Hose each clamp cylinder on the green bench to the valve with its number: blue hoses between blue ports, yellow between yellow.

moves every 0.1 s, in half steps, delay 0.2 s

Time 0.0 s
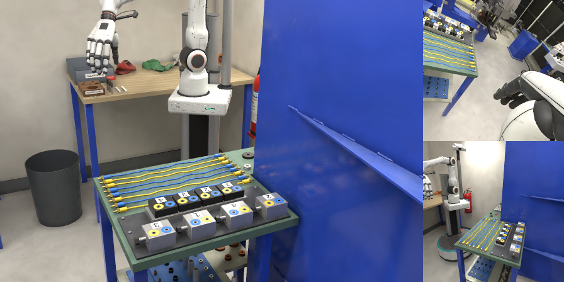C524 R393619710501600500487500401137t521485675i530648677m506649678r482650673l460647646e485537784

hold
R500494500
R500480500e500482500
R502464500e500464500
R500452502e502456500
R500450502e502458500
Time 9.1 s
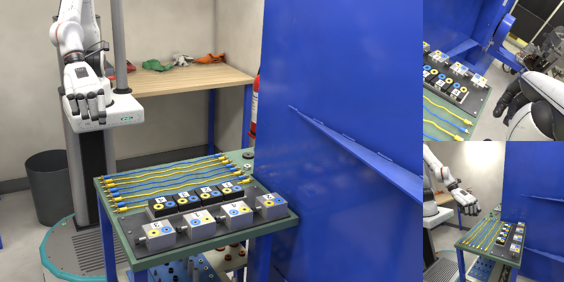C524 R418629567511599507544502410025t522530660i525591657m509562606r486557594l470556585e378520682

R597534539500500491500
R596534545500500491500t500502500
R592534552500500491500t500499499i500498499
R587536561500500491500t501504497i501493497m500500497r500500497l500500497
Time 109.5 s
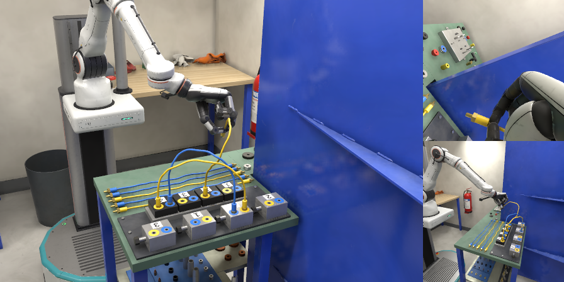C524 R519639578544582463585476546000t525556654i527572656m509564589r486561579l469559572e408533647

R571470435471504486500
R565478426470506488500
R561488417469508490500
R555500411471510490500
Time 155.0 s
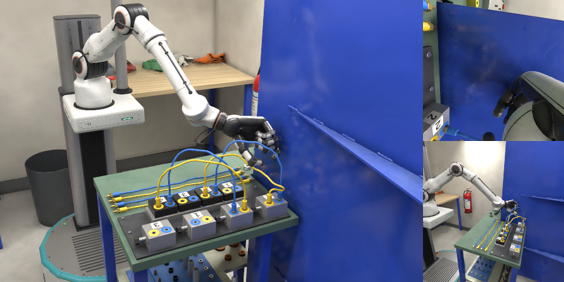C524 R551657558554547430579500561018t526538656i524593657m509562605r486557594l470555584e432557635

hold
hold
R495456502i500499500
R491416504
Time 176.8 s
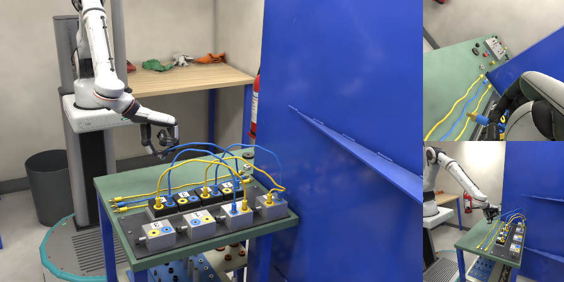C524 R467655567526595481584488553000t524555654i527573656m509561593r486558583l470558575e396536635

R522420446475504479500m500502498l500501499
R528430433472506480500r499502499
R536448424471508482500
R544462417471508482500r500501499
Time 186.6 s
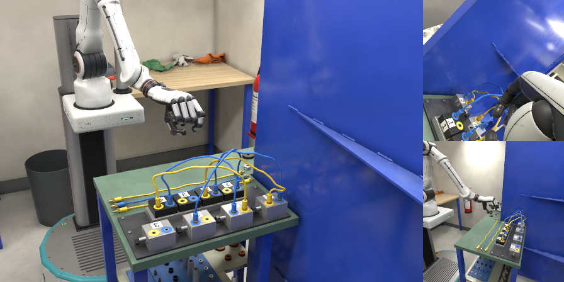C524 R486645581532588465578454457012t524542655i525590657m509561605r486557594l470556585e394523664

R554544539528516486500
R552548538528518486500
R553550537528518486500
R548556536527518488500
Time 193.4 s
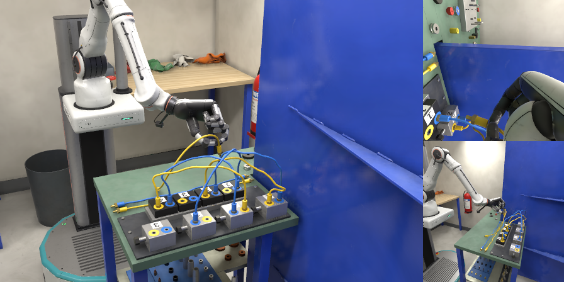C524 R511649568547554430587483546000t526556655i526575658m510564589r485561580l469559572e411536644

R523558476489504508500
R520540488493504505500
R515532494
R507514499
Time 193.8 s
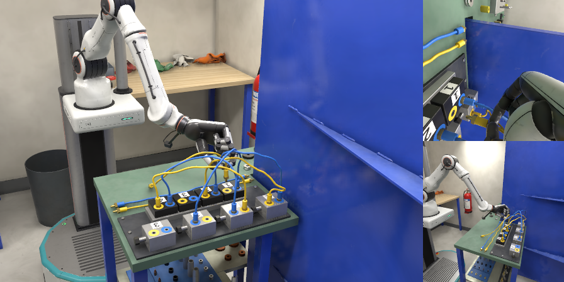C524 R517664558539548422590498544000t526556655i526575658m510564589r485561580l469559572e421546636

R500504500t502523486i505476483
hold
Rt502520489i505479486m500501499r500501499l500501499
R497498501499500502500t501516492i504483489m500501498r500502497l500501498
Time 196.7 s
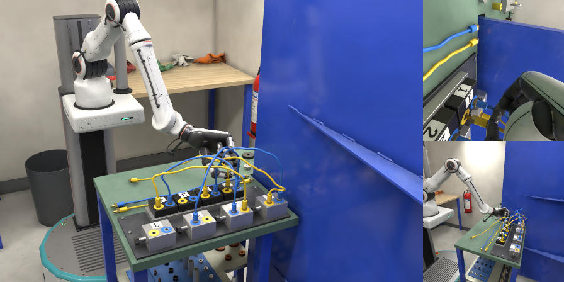C524 R518671557537548420590501543000t526556655i526574658m510565589r486561579l469559572e425551634

Rt502522487r499501500
R497496501t501518490i504481487m500500499r499501498l500501499
Rt500514492i503484490m500501498r499502498l500501498
Rt500512494i503486492m500500499r500501499l500501499
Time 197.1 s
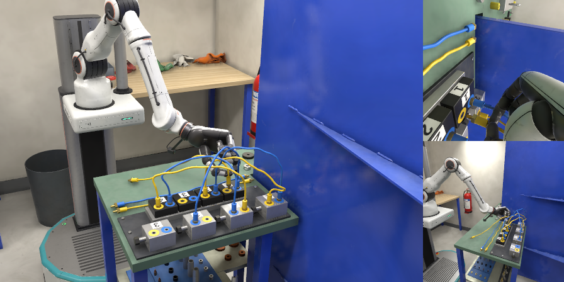C524 R518669557537547420590500543000t526556655i526574658m510565589r486561579l469559572e424550635

Rl501500500
R496500500i503486491m500499501r500499501l501499501
R492506502
R492506502
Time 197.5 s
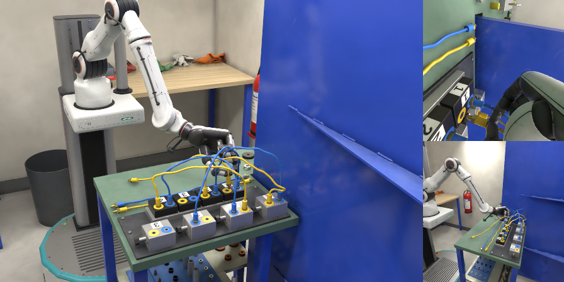C524 R518669557538547420590500543000t526556655i526575658m510565587r486562578l468560571e424549635

Rm499500501
Rt500514492i503485490
Rt500513493i503486491
hold
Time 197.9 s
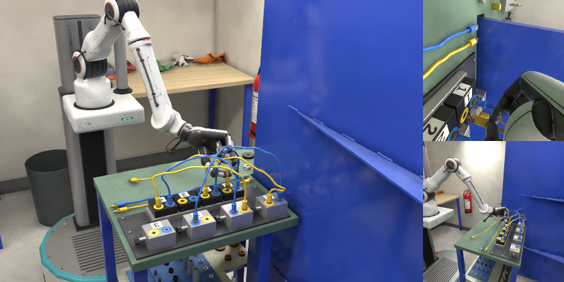C524 R518670557538547420590500543000t526556655i526575658m509564588r486561579l468559571e424550635

hold
R495500502
R494500503
R494504503l501500501
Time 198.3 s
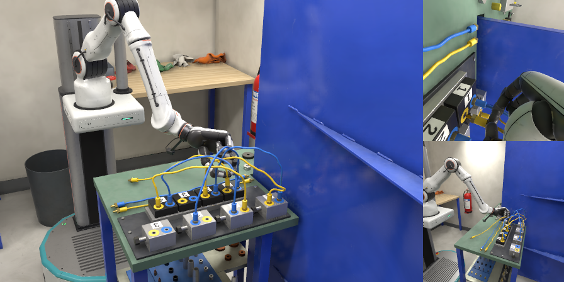C524 R517670557538547420590500543000t527556655i528575658m509564589r486561579l468559571e424550635

R496506503
R499510502
R502510501
R502512501t500514492i502485490
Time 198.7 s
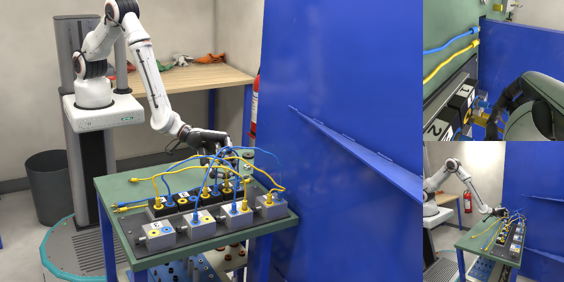C524 R517671557537547420590500543000t527556655i528575658m509564589r486561579l469559572e424550634

R502514501t500516491i502482488
Rt501519490i504480487
R499506502t502521488i505478485
Rt502524486i505476483
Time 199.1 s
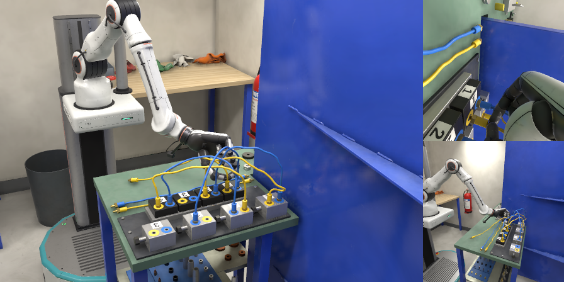C524 R518673557538547420590500543000t526556655i526574658m509564589r486561579l469559572e425552634

Rt503526484i506474481
hold
R497510501
R497516501
R496522503
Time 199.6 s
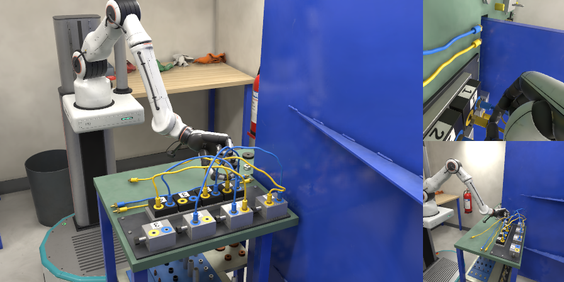C524 R518673557538547420590500543000t526556655i526574658m509564589r486561579l469559572e425552634

R496524503
R496526503
R497522501
R497522501
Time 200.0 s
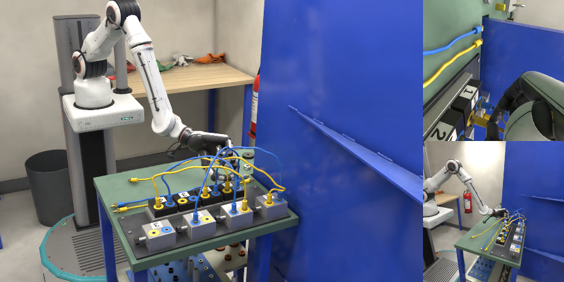C524 R518674557538546420590500543000t526556655i526574658m509564589r486561579l469559572e426553633

hold
hold
R497514501
R497506501
R497500501
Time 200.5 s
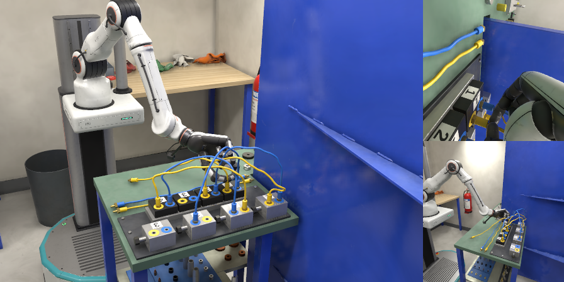C524 R518674557538546420590500543000t526556655i526574658m509564589r486561579l469559572e426553633

R497494501
hold
Rt502524486i505476483
Rt501520489i504479486m500500499r500501499l500501499
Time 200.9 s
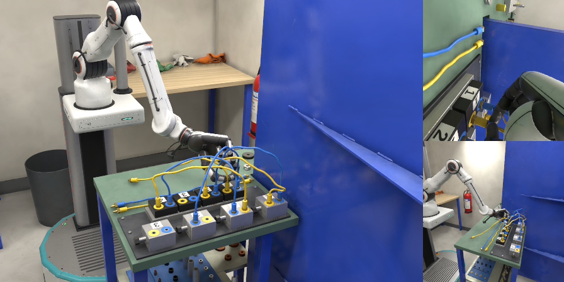C524 R518674557537548420590501543000t526556655i526574658m509564589r486561579l469559572e426553633

Rt501516491i504483489m500501498r500502498l500501498
Rt500514492i503484490r500501498l500501499
Rt500508494i502492492m500500503r500499502l501499502
R497498501t499497498i500505497m500495508r500498505l501498505
Rt498488500i498515498m500497517r500496510l501496509
Rt498487501i498516500
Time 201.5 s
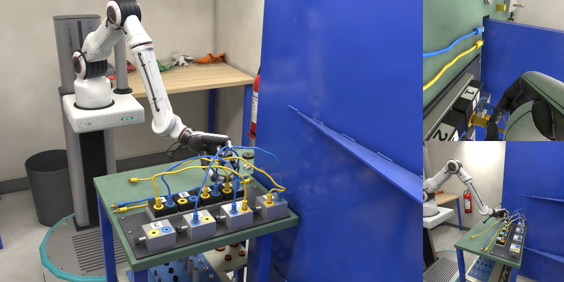C524 R518674557537547420590500543000t526556655i526574658m509565587r486562578l468561571e426553633

R498498503t499487501i498515501
R495500509t500495500i499509501m500501503r500500503l501500502
R487500523t500499500i499506501r500500503l501500502
R479500541i499502501r500500503l501500502
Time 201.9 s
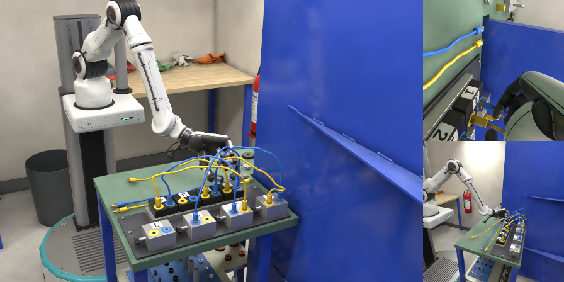C524 R518674557538547420590500543012t524543655i525590656m509562604r486558588l469556580e426553633

R475504569t500502500i500497500r500500503l500500502
R478504588i500495500r500500503l500500502
R480500604r500499502
R477490602501500498500i500498500l501499501
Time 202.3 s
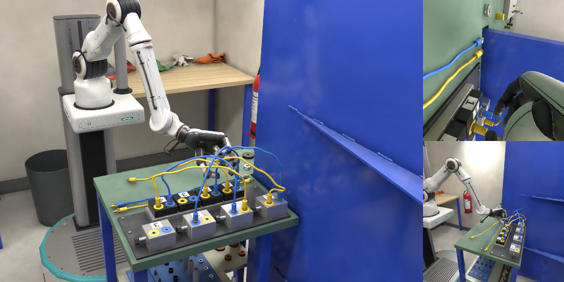C524 R515675566538547420590500543015t524542655i524595657m509562605r486558591l469556582e425549636

R457472568506492494500l501499501
R438456529509482492500
R433452506515478490500
R436456503518476489500
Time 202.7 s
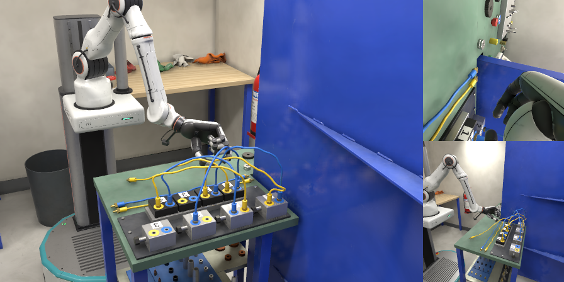C524 R509672586540548422589498545012t524543655i524591657m509562605r486557593l470555584e424543645

R442462502518476492500
R442464502519476495500
R440466501521474500500
R438468500520474505500
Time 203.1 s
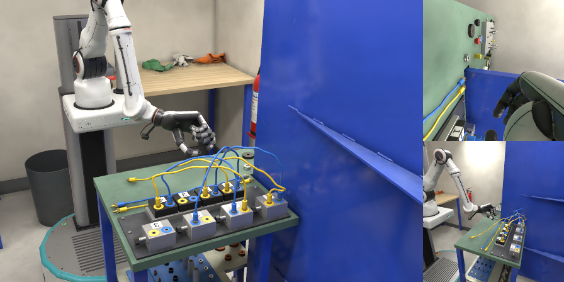C524 R497663588556552436580485558013t524543655i524591657m509562605r486557593l470555584e409536642

R437472497520474509500
R433474497522474515500
R430482495520476521500
R432488494520478525500
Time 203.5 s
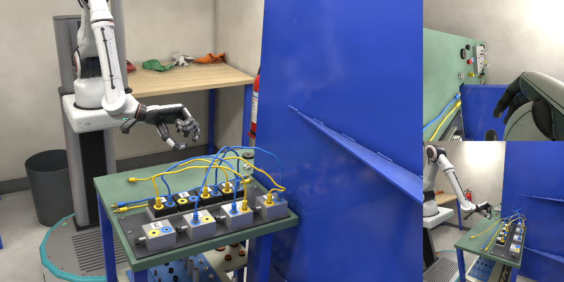C524 R486657590566559453569478569013t524543655i524591657m509562605r486557593l470555584e398533641

R435498493518478529500
R438506492516480532500
R441514490515484534500
R447518488513486535500
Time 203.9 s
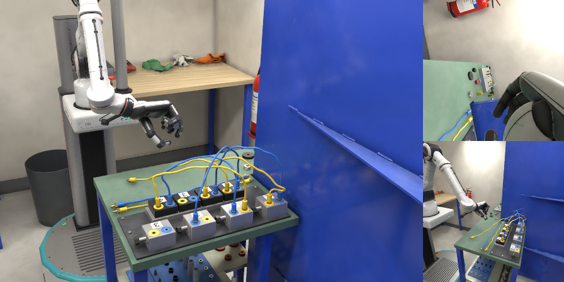C524 R471655590562575477558476578013t524543655i524591657m509562605r486557593l470555584e393533640

R450524490512486536500
R452528491511488538500
R457532492508490539500
R461536492506490538500
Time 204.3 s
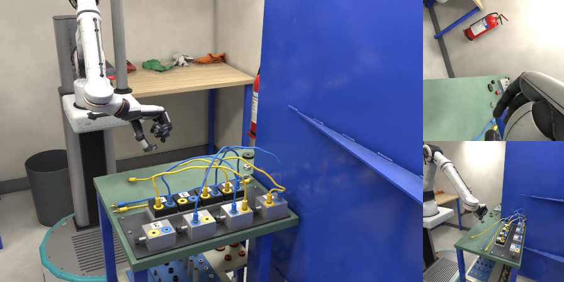C524 R458659589544590492553481583013t524543655i524591657m509562605r486557593l470555584e393535636

R463542493505490540500
R464546494503492539500
R467558497502494533500
R468566500500496525500
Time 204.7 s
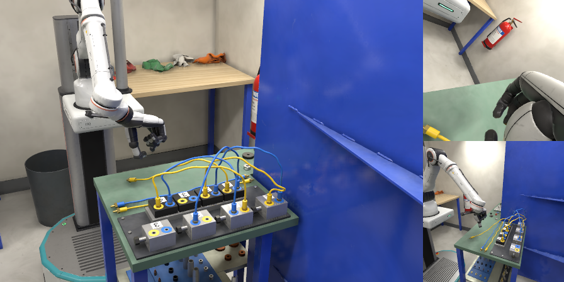C524 R450666588522598500551489585013t524543655i524591657m509562605r486557593l470555584e398540630

R474560501500496516500
R482542504499498506500
R490522501
hold
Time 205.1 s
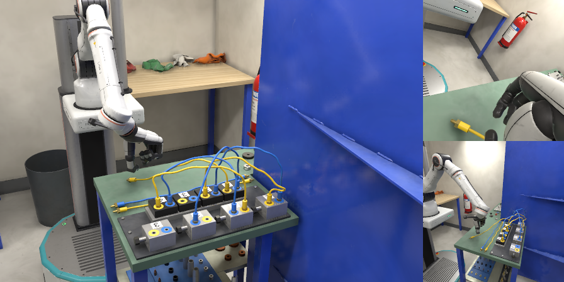C524 R441681588500600503548497588013t524543655i524591657m509562605r486557593l470555584e402547624

R499498502
hold
hold
hold
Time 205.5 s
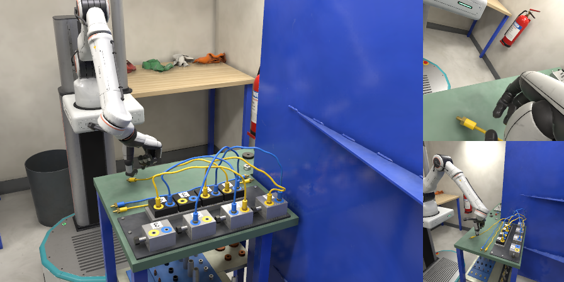C524 R440684588499600503548498588013t524543655i524591657m509562605r486557593l470555584e402548623

R494518506500506500500
R491538508500510500500
R491542508
R495532504
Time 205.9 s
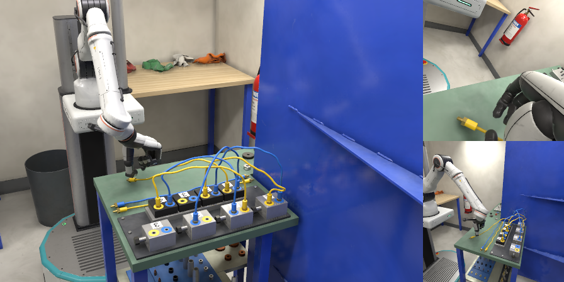C524 R440685589499600502549498587013t524543655i524591657m509562605r486557593l470555584e402548623

R495524504
R497514501
R497506501
hold
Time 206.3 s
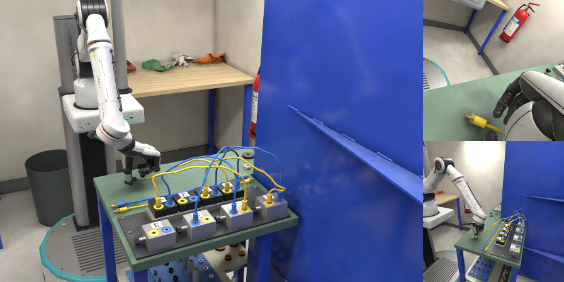C524 R439693590499600503552498586013t524543655i524591657m509562605r486557593l470555584e403552620

hold
hold
R499500502t500504500i501494500
R499502502
Ri501494500
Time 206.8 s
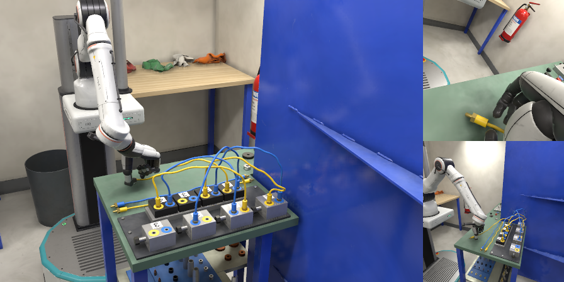C524 R439694590499600502552498586012t524543655i524591657m509562605r486557593l470555584e403552619

R497502501t500502500i500494500
Rt500502500i500494500
Rt500503500i501494499
Rt500504500i501494499
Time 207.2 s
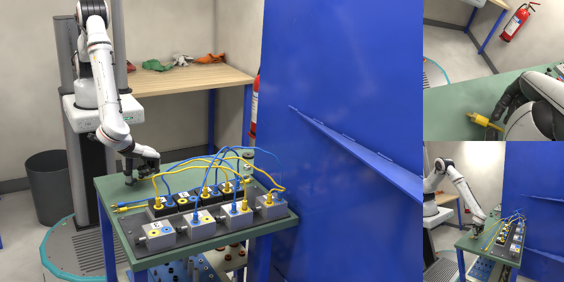C524 R439695590499600503552498586004t524547655i525583657m509562605r486557593l470555584e403552619

Rt500504500i501494500
R499498502t500504500i500495500
Rt500504500i500495500
Rt500505499i501494498
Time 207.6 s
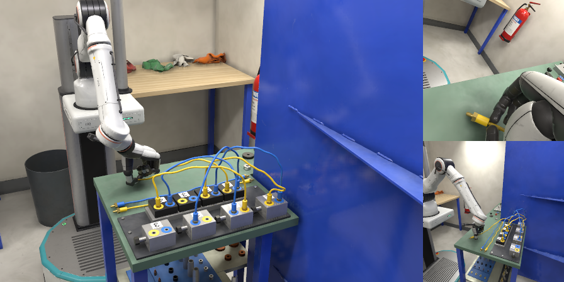C524 R439695590499600502552498586000t524551655i526577657m509562605r486557593l470555584e403552619

Rt500506499i501494498
Rt501510495i502490494m500500499r500500498l500501499
Rt503520489i504482488m500500495r500500496l501501496
Rt504527484i506475482r500500496
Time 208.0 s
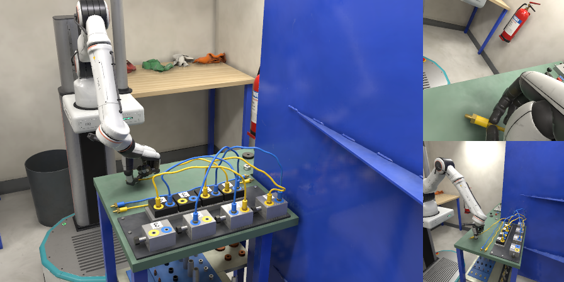C524 R439695590499600502552498586000t524553656i526575658m509562605r486557593l470555584e403552619

Rm500500495r500500496l501501496
R501500503m500500496r500500496l501501497
Rt504523487i505479486m500500496r500501496l501501497
R499498502t503519490i504483489m500500496r500501496l500501497
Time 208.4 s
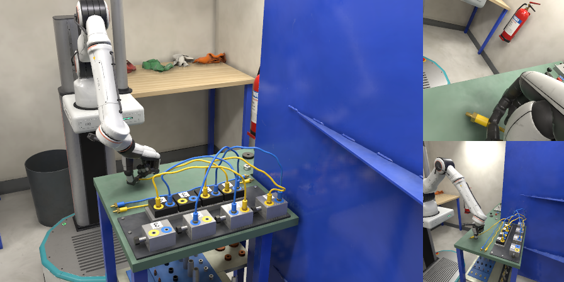C524 R439695590499600502552498586000t525556654i527572656m509562599r486557588l470557580e403552619

Rt502515492i503486492m500500496r500501496l500500497
R503474499498502495500t501511494i502490494m500500496r499501496l500501497
R508432498495504488500i502489494m500500496r499501496l500501497
R515400494492506482500t502513493i503488493m500500496l500501497
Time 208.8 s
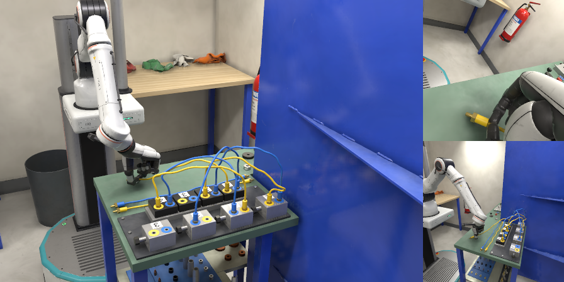C524 R439695590499600502552498586000t524555654i527572656m509562595r486558584l470558576e403552619

R524392490489508478500t502515493i503487492m500501497r500502498l500501498
R531398485489508475500t502517491i503485490m500502498
R537402484487508474500t503520490i504482489r500502499
R539404480487508474500t503522488i504480487r499502499
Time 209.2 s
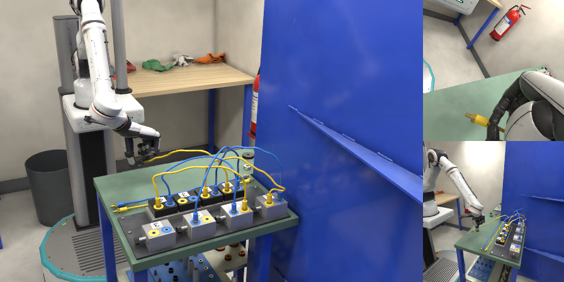C524 R444674588513599494556497583000t524555655i527572656m510563589r486559580l469559572e397541629

R543406476485510473500t504524486i505478485
R546412471484510475500t504525485i505477484
R549414466482510474500
R550420460482510474500
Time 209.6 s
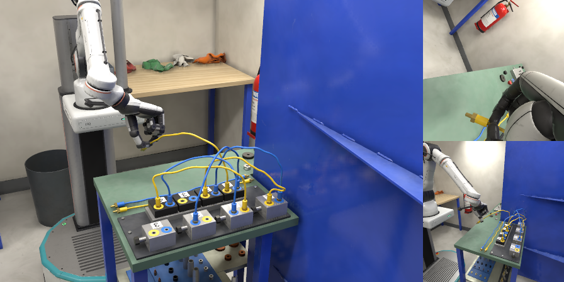C524 R454654582530594482561496579000t524555655i527572656m510564589r485561579l469560572e392532641

R553428452482512474500
R556434445481514473500
R555446439481514473500t504523487i505479486
R557456431482514476500t504525485i505477484
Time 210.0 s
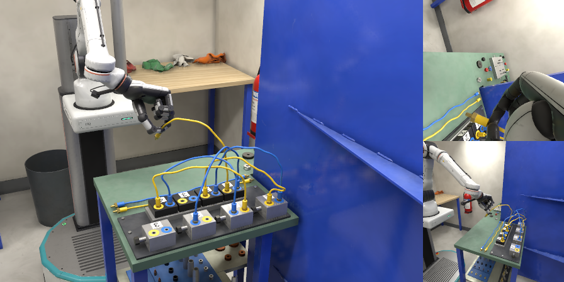C524 R465639573543585469566495575000t524556655i527572656m510564589r485561579l469560572e390528648

R559466423481516478500
R559476421481516478500
R558482418480518479500
R555490414480520479500
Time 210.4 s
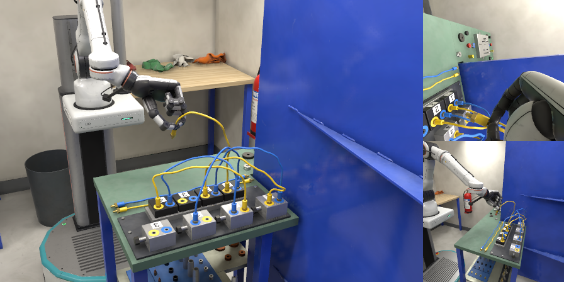C524 R478628557551572453573493568000t524555655i527572656m510564589r485561579l469560572e392529645

R555498414480520482500
R554506413481522485500
R553512410480524486500
R548526415481524489500
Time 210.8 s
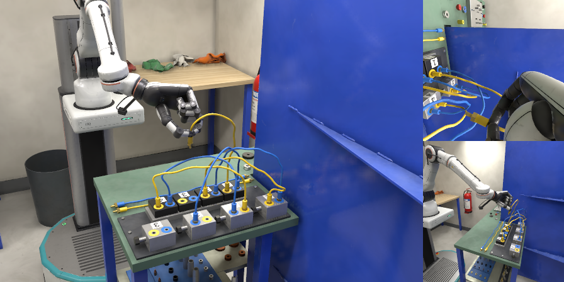C524 R492625534552556435581491557000t524556654i527571656m510564589r485561579l469560572e397535637

R542546421483524493500
R534570439488524498500
R521592466493522501500
R509606489495520504500
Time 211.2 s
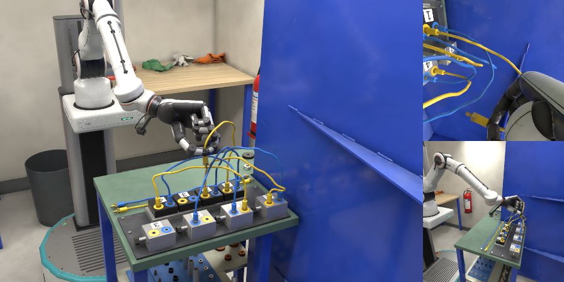C524 R502632515542546421590492543000t524556654i527571656m510564589r485561579l469560572e405544628

R501608503498516508500
R498602512500512509500
R495588513499508506500
R493572512500504504500t505525485
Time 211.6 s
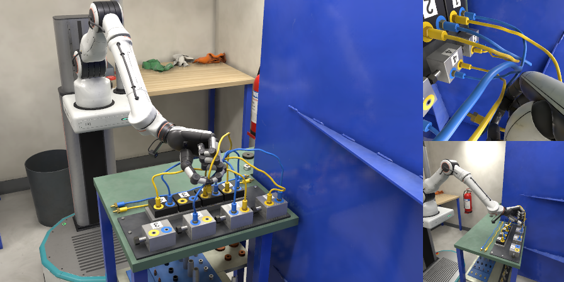C524 R504654512529546416595497531000t523556654i527571656m510564589r485561579l469560572e413554623

R495554509501502503500
R497532505
R496514503
hold
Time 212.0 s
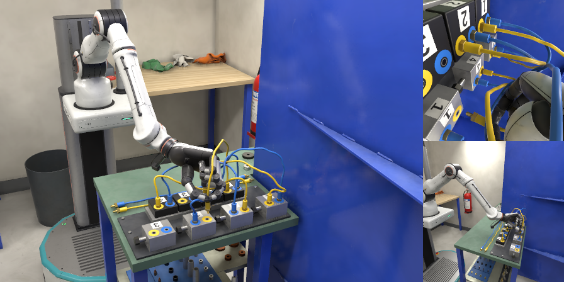C524 R503668514525547415596500528000t523556654i527571656m510564589r485561579l469560572e417560620

hold
hold
hold
hold
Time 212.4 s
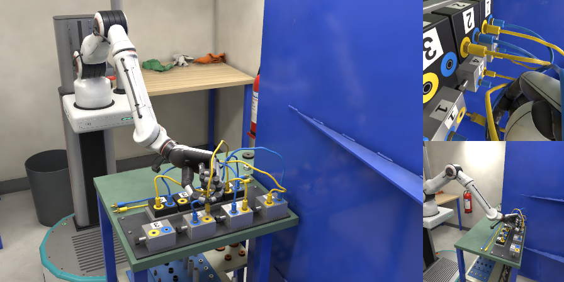C524 R503669514525547415596500528000t523556654i527571656m510564589r485561579l469560572e417561619

hold
hold
hold
hold
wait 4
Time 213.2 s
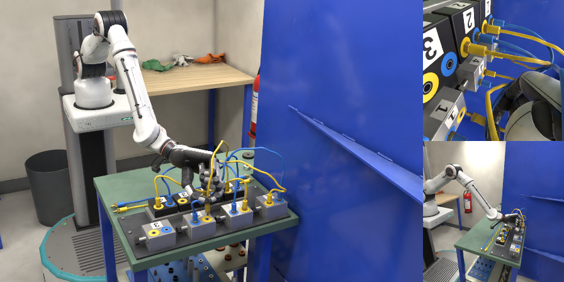C524 R503669514525547416596500528000t523556654i527571656m510564589r485561579l469560572e417561619

R497504494
R494510490
R493508492
hold
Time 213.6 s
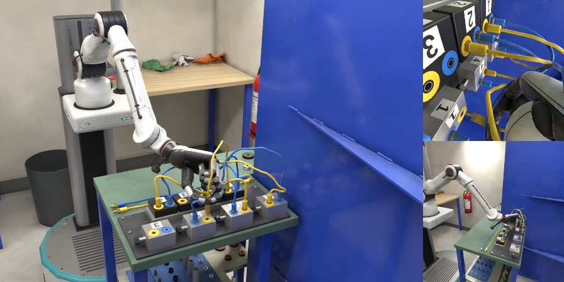C524 R502670513525547416596500528000t523556654i527571656m510564589r485561579l469560572e417561619

hold
hold
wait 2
R500504500
R499508502t504522488i504481487m500500499
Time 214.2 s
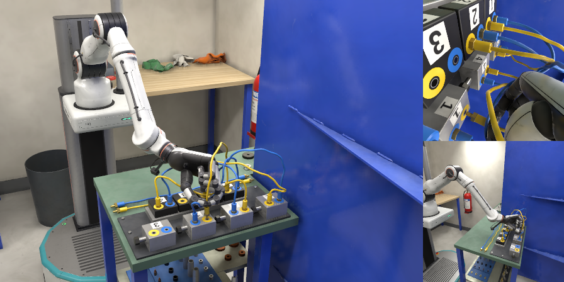C524 R502670513525547416596500528000t523556654i527571656m510564589r485561579l469560572e417562618

R496510503t503518491i503484490r500501498l500501499
R496506503t503515492i503486491
R497504501t503516492r500501499
R498506503t504519490i504483489l501499501
